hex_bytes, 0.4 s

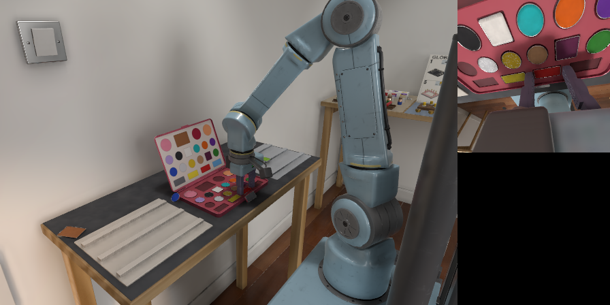R 31 418 746, 0 100 1, 63 0 77, 43. Camera 441, 0 38 92, 100 1 0

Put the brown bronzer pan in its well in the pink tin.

8B36C96AC8047F38EE376
